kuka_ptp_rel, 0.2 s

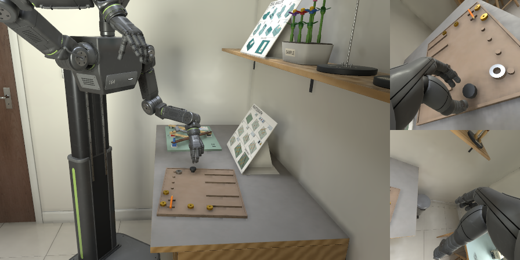R joints -2 122 23 116 -74 62 -140, 454 -307 581, 0 0 -100, 100 0 0, 81, tips 13 -10 103, 18 89 104, 3 90 105, -11 90 102, -24 88 86. L joints -12 22 -8 106 41 -60 -37, 390 188 70, 0 1 -100, -72 70 0, 33, tips 12 -16 104, 20 -62 106, 5 -62 105, -9 -34 56, -18 -33 50. Torso joints 916. Base. Camera 1067 -1019 657, -46 83 -30, 87 50 3

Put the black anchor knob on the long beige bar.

R: PTP_REL {A1 0.08, A2 -0.04, A3 -0.02, A4 0.05, A5 -0.01, A6 0.04, A7 0.01}
L: PTP_REL {A1 0.58, A2 -0.36, A3 -0.54, A4 -0.39, A5 -0.53, A6 -0.07, A7 0.22}
L: GRIP(32.8)
